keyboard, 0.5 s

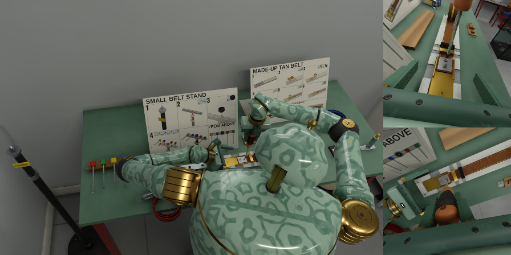R 276 1004 737, 1 100 0, 100 -1 3, 33. L 223 1145 722, 89 42 16, 18 0 -98, 110. Base. Camera 1188, 2 79 62, 100 -3 0

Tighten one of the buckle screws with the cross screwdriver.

R> a2 q56 x33
